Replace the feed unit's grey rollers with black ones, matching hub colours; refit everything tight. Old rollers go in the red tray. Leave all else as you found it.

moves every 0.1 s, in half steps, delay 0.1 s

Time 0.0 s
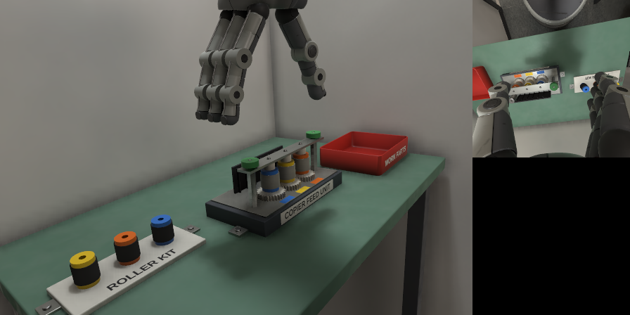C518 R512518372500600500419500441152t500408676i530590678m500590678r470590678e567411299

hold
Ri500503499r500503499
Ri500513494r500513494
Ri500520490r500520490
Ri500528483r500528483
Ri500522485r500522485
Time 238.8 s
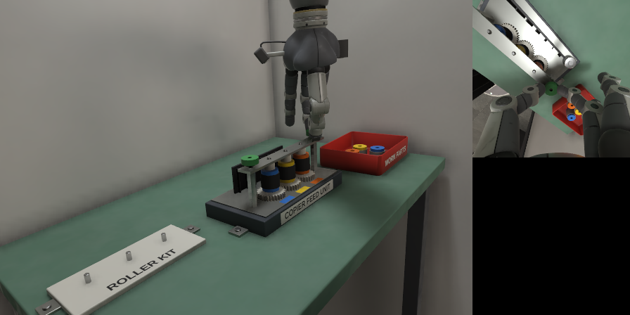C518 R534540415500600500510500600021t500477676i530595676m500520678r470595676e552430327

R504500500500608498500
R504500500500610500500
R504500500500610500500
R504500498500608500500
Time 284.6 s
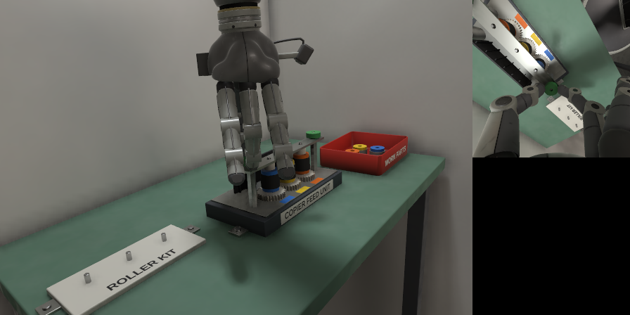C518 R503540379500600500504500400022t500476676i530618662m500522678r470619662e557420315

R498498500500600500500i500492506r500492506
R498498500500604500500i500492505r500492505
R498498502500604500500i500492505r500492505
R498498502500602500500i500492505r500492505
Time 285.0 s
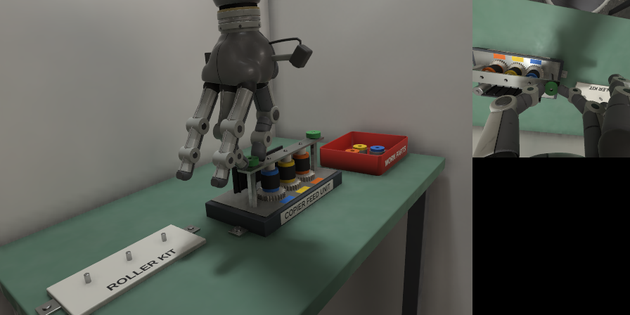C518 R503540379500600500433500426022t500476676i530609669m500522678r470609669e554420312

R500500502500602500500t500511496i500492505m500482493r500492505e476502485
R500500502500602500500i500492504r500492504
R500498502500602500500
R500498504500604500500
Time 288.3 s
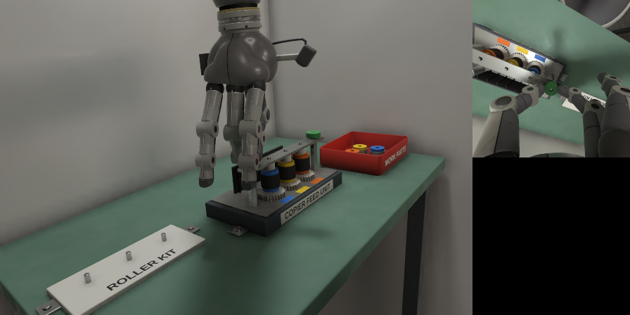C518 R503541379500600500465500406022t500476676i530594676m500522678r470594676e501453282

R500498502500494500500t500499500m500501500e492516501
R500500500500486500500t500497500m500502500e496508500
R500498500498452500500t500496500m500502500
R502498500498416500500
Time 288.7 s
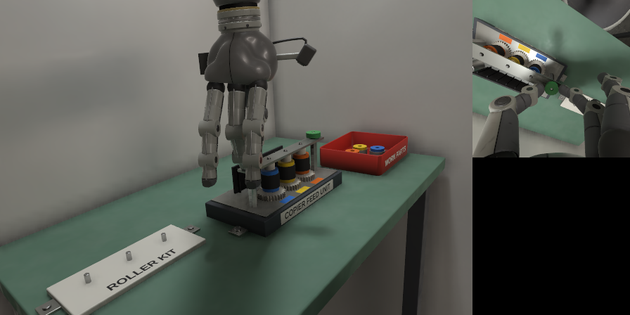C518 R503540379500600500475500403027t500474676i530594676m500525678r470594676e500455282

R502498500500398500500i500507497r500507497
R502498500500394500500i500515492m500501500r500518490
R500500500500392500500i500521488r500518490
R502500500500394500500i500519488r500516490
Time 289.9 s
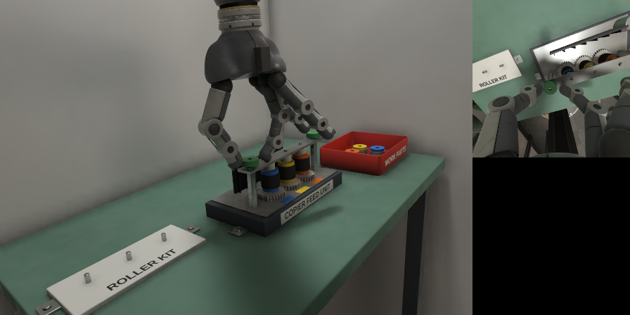C518 R503540380500600500584500554031t500472676i530624657m500526678r470625657e529427295

R500500500500392500500
R500498500498394500500
R500498500498392500500
R500500502500392500500
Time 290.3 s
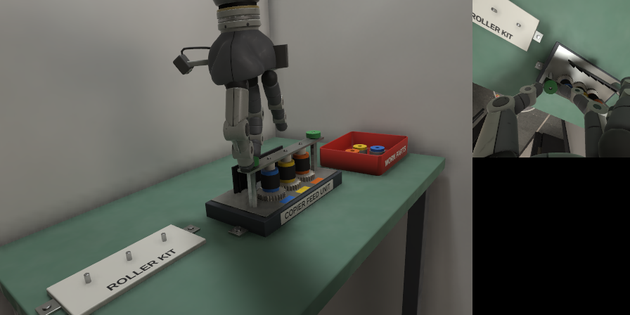C518 R503540380500600500516500599031t500472676i530624657m500526678r470624657e537423300

R500500500500394500500e520492514
R498500498500392500500
R498500498500394500500
R502500500498396500500
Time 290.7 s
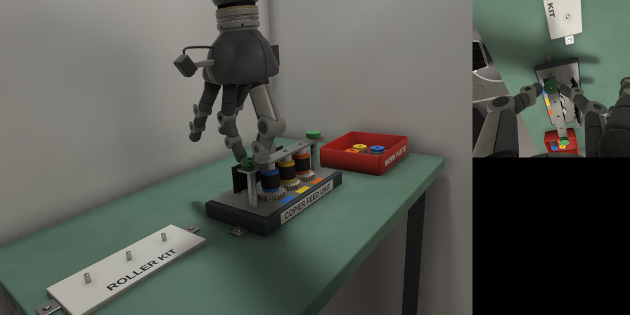C518 R503540380500600500437500577031t500472676i530624657m500526678r470624657e542421304

R502500500498398500500
R500500500500398500500
R500498500500398500500
R500500500500398500500
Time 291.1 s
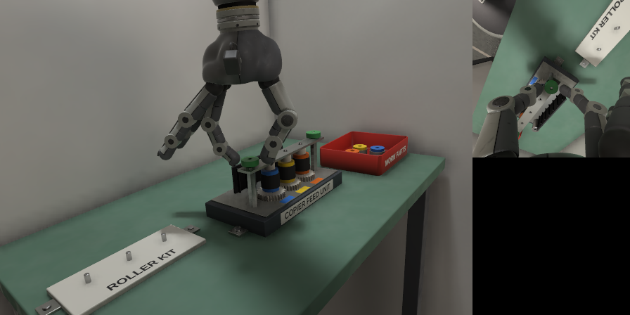C518 R503540380500600500400500508031t500472676i530624657m500526678r470624657e548420308

R500500500500398500500
R500500498498398500500e513500511
R500500498498398500500
R500500500500398500500
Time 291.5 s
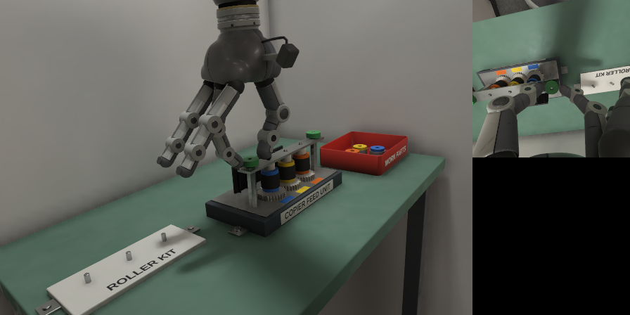C518 R503540379500600500425500434031t500472676i530624657m500526678r470624657e552420310

R502500502500398500500
R502502500500396500500
R500502500500404500500
R500502500500442500500
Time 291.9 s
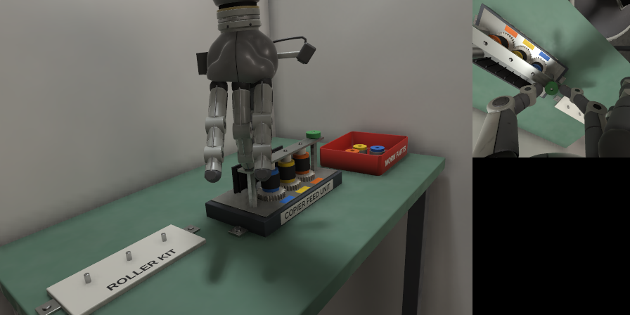C518 R503540379500600500495500400031t500472676i530624657m500526678r470624657e556420314

R500500500
hold
hold
Rt500504500m500495500
Rt500505500m500494500
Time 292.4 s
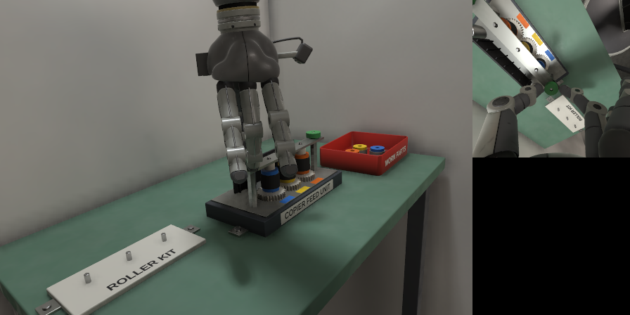C518 R503540379500600500511500401031t500472676i530624657m500526678r470624657e557420315

Rt500505500m500494500
Rt500505500m500499499
Rt500502500
Rt500504499i500499501m500491497r500499501
Rt500507497i500494505m500484495r500496504
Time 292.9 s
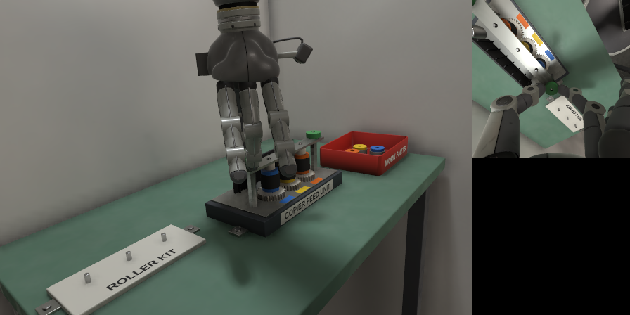C518 R503540380500600500511500401023t500476676i530624657m500523678r470624657e557420314

Rt500511496i500493506m500479493r500492507
R500500500500506500500i500492506m500481493r500491507
R500500500500544500500t500511496i500492506r500492506
R500500500500584500500i500492506r500492506
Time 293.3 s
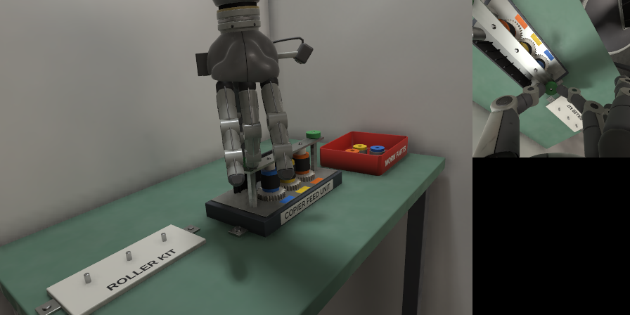C518 R503540379500600500504500400020t500477676i530616664m500520678r470616664e557420314

R500500502500600500500i500492505r500492505
R500500502500602500500i500492505r500492505e478500484
R500500502500604500500i500492505r500494504
R500500502500604500500i500492505r500493504
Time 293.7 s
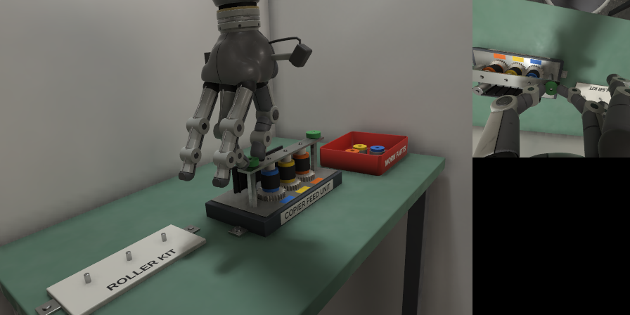C518 R503540379500600500433500425020t500477676i530607670m500520678r470607671e553420312

R500500502500602500500i500492505
R500500502500602500500
R500500502500604500500i500496502r500497501
R500500504500604500500
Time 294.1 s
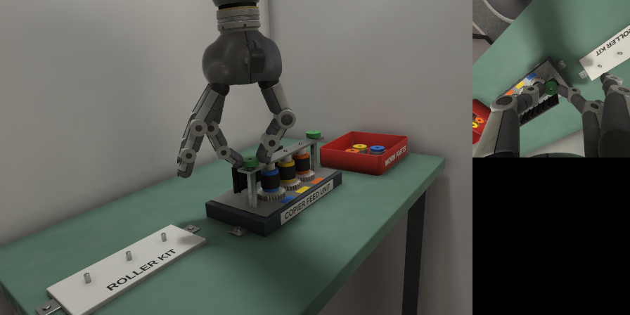C518 R503540379500600500400500496020t500477676i530599675m500520678r470601674e549420309

R500500504500602500500r500497501
R502500504502602500500i500499500r500496502e474506481
R502500504502604500500
R502500502500606500500i500498500r500497501
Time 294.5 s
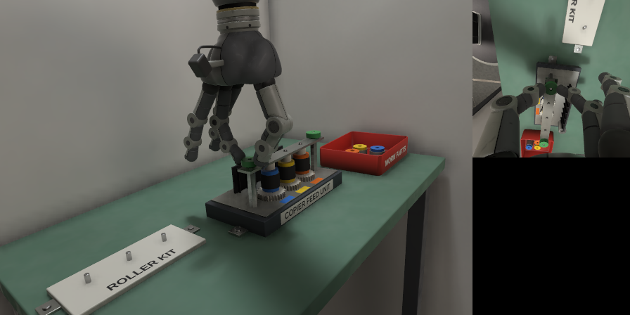C518 R503540379500600500428500569020t500477676i530596676m500520678r470597676e544421305

R504500504500608500500
R504500504500608498500
R504500502500608500500
R504500502500608500500
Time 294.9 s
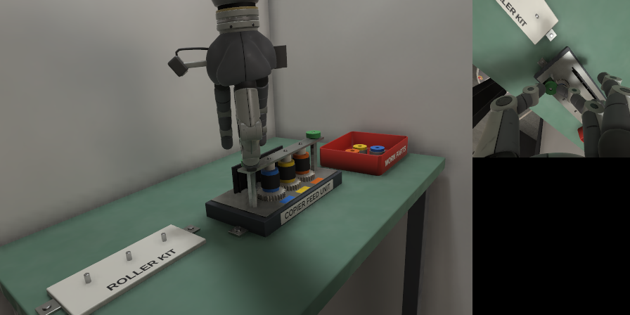C518 R503540380500600500503500600020t500477676i530594676m500520678r470594676e539422302

R504500500500608500500e463514478
R504500500500608498500
R504500500500610498500
R504500500500608500500
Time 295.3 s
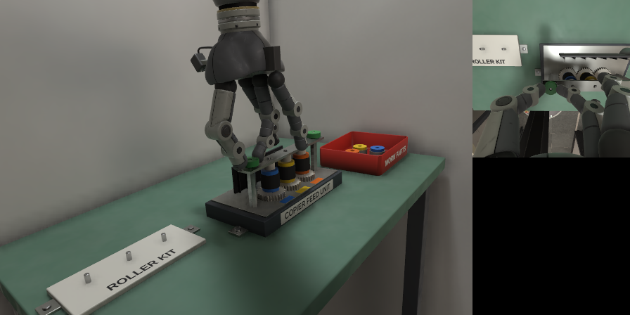C518 R503540380500600499577500564020t500477676i530594676m500520678r470594676e532425297

R504500498502608500500m500484494
R502502498500608498500
R502500498500608498500
R502500500500608500500
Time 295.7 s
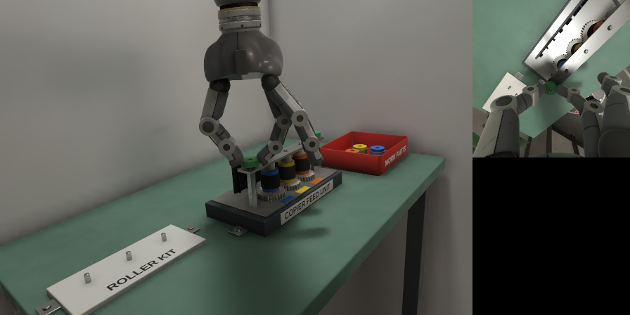C518 R503540380500600500599500485020t500477676i530594676m500519678r470594676e523430292

R500500498500608500500
R500500500500608498500
R500500500500608498500
R500500500500608500500e449558478
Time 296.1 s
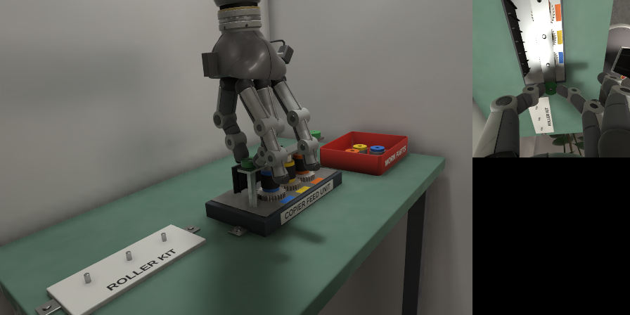C518 R503540379500600500554500416020t500477676i530595676m500520678r470594676e513438287

R500500500500606500500
R498500500500606500500
R498500500500586500500
R500500502500544500500
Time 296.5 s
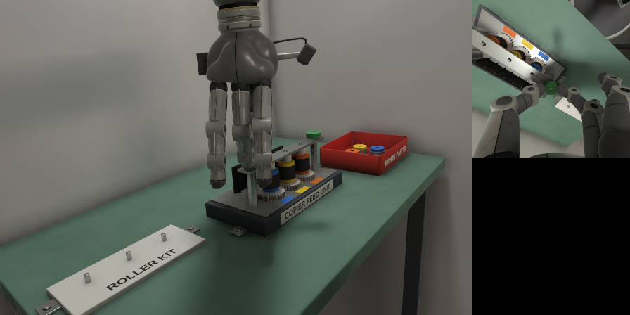C518 R503540379500600500476500403020t500477676i530595676m500520678r470594676e503451282

hold
hold
R500500500500496500500t500509497m500486495
Rt500503499m500495499e494508501
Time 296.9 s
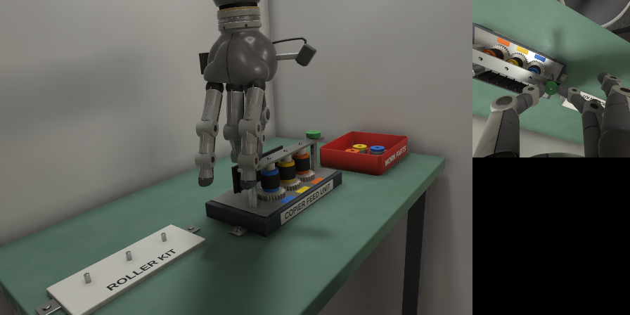C518 R503540379500600500465500407020t500477676i530595676m500520678r470594676e500455282

R500500502500494500500t500499500m500501500
R500500500500486500500t500498500m500502500
R500500500500450500500t500497500m500502500
R500498500500412500500t500496500m500503500
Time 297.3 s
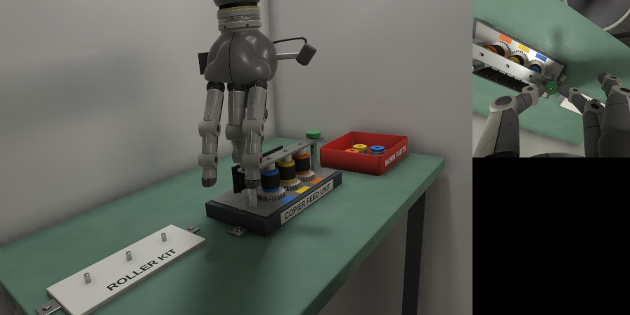C518 R503540379500600500475500403024t500475676i530595676m500523679r470594676e500455282

R502498500500394500500t500495500i500513493m500505499r500514493
R502498500500388500500t500496500i500517491r500520489
R500498500500388500500t500498500i500521488m500502500r500520488
R500498502500386500500i500514491r500516489
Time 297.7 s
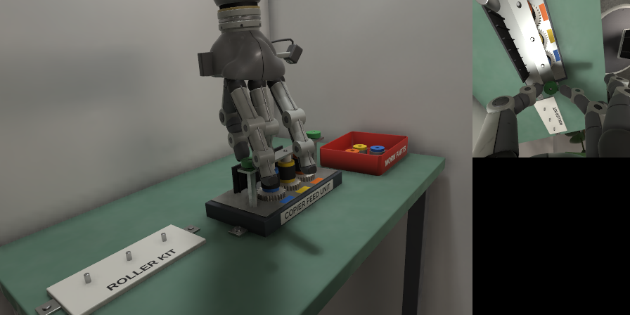C518 R503540379500600500554500416033t500471676i530607669m500527678r470609669e509443285

R502500500500386500500i500512491r500511491
R502500502500388500500i500509493r500508494
R500498500500388500500
R500498500500388500500
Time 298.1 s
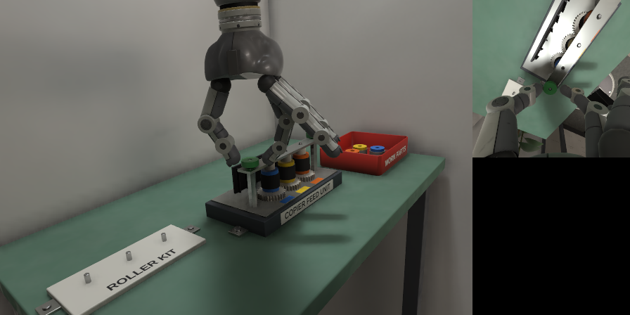C518 R503540380500600500599500489033t500471676i530623658m500527678r470623658e520432290

R500500500500388500500r500501499
R500500502500388500500
R500498502500386500500
R500498500500388500500
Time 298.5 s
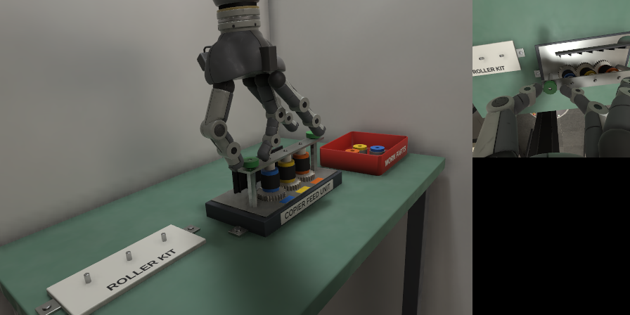C518 R503540380501600500572500570033t500471676i530625657m500527678r470624657e530426296

R500500500498390500500
R500500500498392500500e526492517
R498500500500394502500
R500500498500392500500
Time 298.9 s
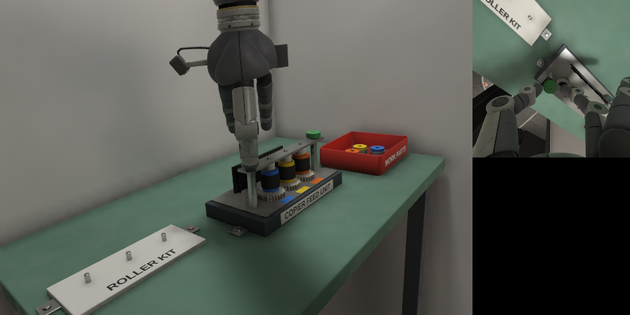C518 R503540380500600500494500600033t500471676i530624657m500527678r470625657e537423301

R502500500500392500500
R500500500500394500500
R500500500500394500500
R500500500498396500500
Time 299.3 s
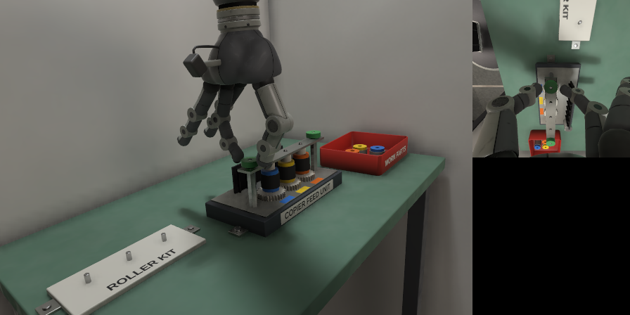C518 R503540380500600500421500562033t500471676i530624657m500527678r470625657e544421305

R500498500498398500500
R500498498500398500500
R500500498500398500500e513498509
R500502500500398500500
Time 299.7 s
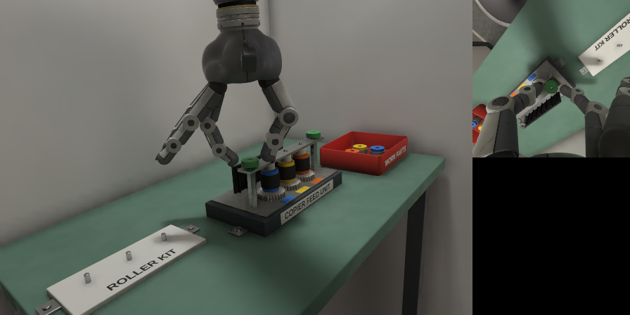C518 R503540379500600500401500486033t500471676i530624657m500527678r470625657e549420308

R500500500500398500500
R502500500500398500500
R502500500500398500500
R500502500500398500500
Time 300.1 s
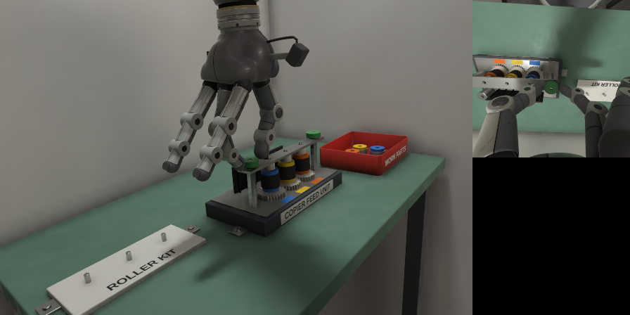C518 R503540379500600500441500419033t500471676i530624657m500527678r470625657e552420311

R500502500500398500500
R500502500500428500500
R500500500500472500500
hold
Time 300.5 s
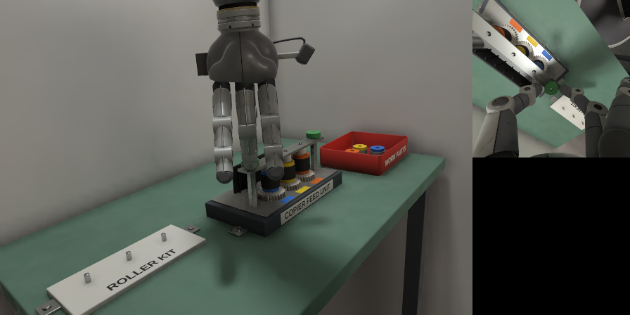C518 R503540379500600500500500400033t500471676i530624657m500527678r470625657e556420314

hold
Rt500502500m500498500
Rt500505500m500494500
hold
Rt500505500m500494500
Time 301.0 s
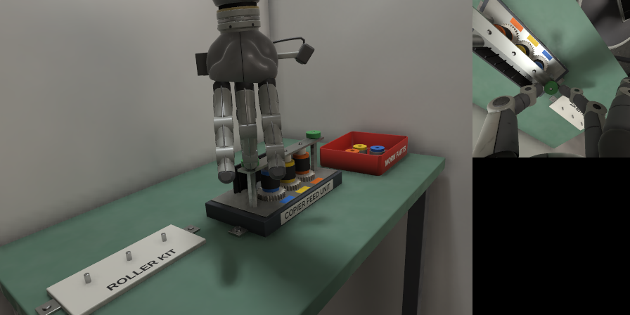C518 R503540379500600500500500400028t500473676i530624657m500524678r470625657e556420314

Rt500505500m500499500
Rt500503499m500494498r500499501
Rt500506497i500497503m500488495r500494505
Rt500510496i500493506m500481493r500493506
R500500500500502500500t500511496i500491508m500481493r500492506
R500500500500532500500i500492506r500492506
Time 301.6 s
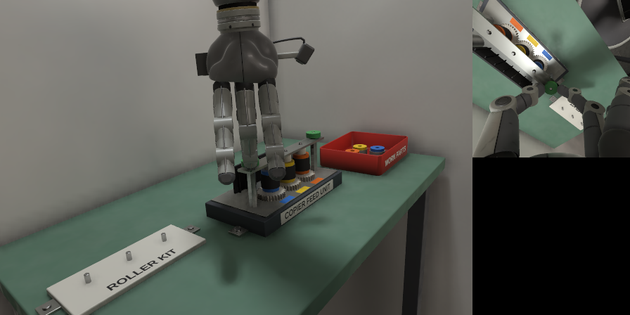C518 R503540379500600500500500400022t500476675i530622660m500521678r470620661e556420314

R500500500500572500500i500492506r500492506
R500500502500596500500i500493505r500492505
R500500502500600500500r500492505e476500485
R500500502500602500500r500492505
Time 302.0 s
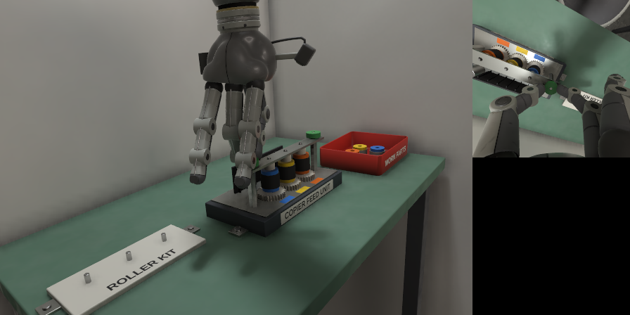C518 R503540379500600500454500411021t500476675i530608670m500521678r470611667e554420312

R500500502500604500500i500501499r500492505
R500500502500606500500r500492505
R500500502500606500500r500493504
R502500502500606500500
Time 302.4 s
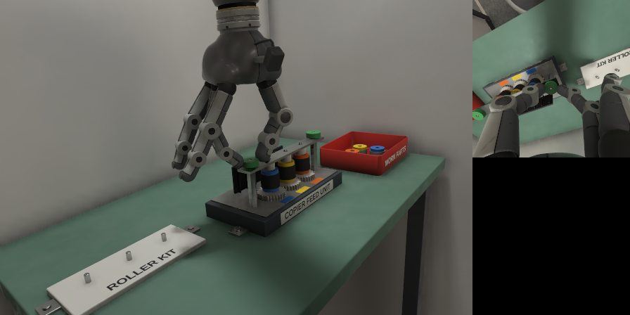C518 R503540379500600500404500472021t500476675i530604673m500521678r470601673e549420309

R502500502500606500500
R502500502500606500500
R502500500500606500500e474506481
R502500500500604500500
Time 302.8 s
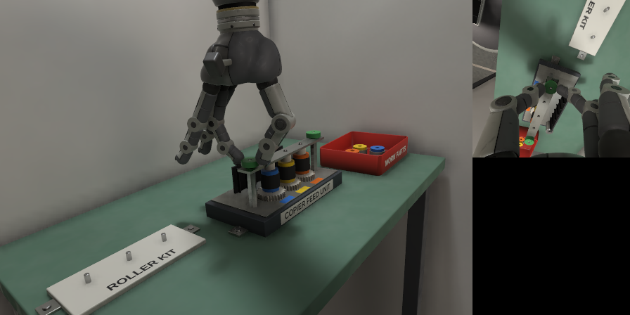C518 R503540380500600500414500552020t500476675i530603673m500520678r470597676e545420306

R502502500500606498500
R502502500500606500500
R502502500500608500500t500508498i500506496m500488496r500500499
R502502500500610500500t500506498i500507495m500492497r500502499
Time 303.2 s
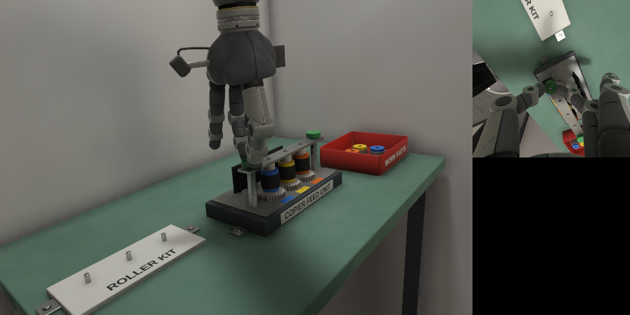C518 R503540380500600500479500598019t500477675i530603673m500519677r470597676e539422302

R500502500500610500500t500504499i500510493m500494499r500507496
R500502500500610500500i500511492r500510495e461516476
R502502500500610500500i500511492r500510494
R500502500500612498500i500510493m500494498r500508495
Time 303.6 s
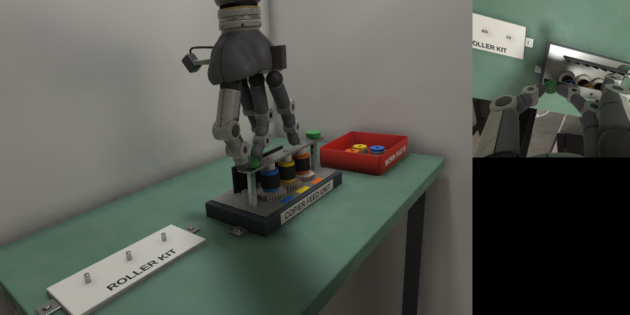C518 R503540380500600500561500579020t500476676i530607671m500520678r470603673e532425298

R500502500500612498500
R500502500500610500500i500507495r500503498
R500502498500610500500
R500504498500610500500
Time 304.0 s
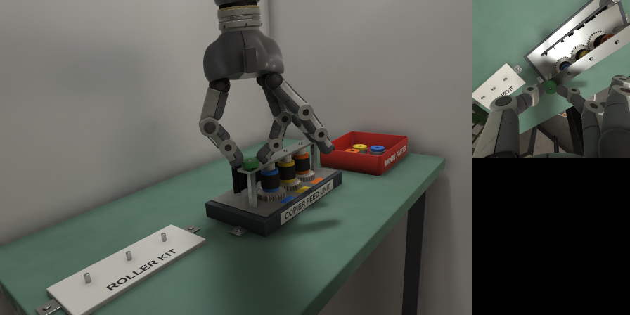C518 R503540380500600500600500505020t500476676i530616665m500519678r470610668e524430292

R500504500500612498500e446544472
R500502500500608498500
R500502500500572500500
R500502500500526500500
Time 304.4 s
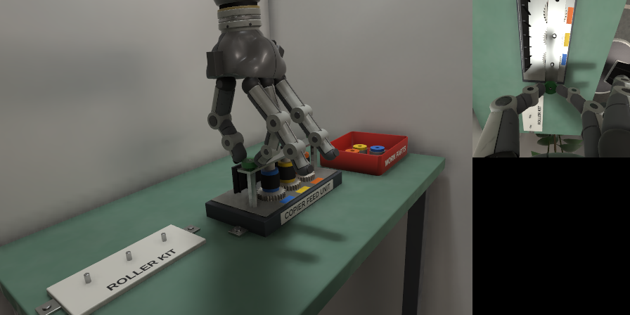C518 R503540379500600500569500428020t500477675i530617664m500520678r470611667e513438287

hold
hold
Rt500503499m500496499
R500502500500498500500t500501500m500499500
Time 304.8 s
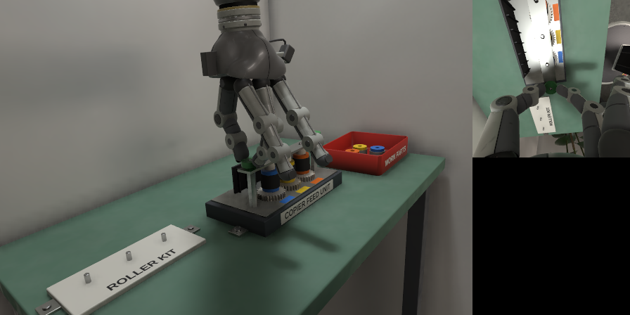C518 R503540379500600500560500420019t500477675i530617664m500520678r470611667e511440286

R500502500500496500500t500499500m500501500
R500504500500490500500t500497500m500502500
R500506500500464500500t500496500m500504500
R502506500500436500500t500494500i500501499m500506500r500502498
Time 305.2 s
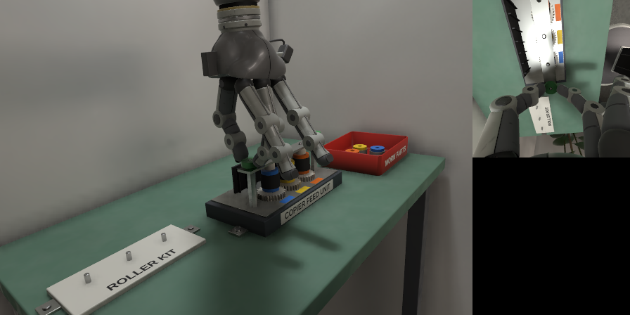C518 R503540379500600500563500423022t500476675i530617664m500521678r470611667e512439286

R502504500500424500500t500494500i500504496m500506500r500508494
R500504500500424500500t500495500i500506495m500503500r500510492
R500502500500452500500t500498500i500505496r500509493
Rt500501500i500505496r500507495
